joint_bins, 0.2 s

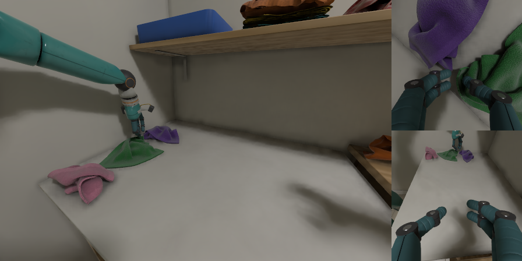R joints 31 59 -10 99 108 -75 27, 459 -225 980, 15 80 -59, 99 -10 12, 35, tips 0 -27 146, 12 26 146, -12 25 147. L joints 70 65 -81 57 87 -57 46, 577 518 821, 22 16 -96, -78 -56 -27, 19, tips 0 19 145, 12 -18 147, -12 -17 147. Torso joints 484. Base. Head 26 24. Camera 191 40 1074, 82 40 -41, 43 -90 0

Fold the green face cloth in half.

128 128 128 128 128 128 128 71 128 128 128 128 128 128 128 128 128 127 124 129 121 129 129 124 38 128 128 128 128 128 128 128 128 128 128 128 128 128 128 128
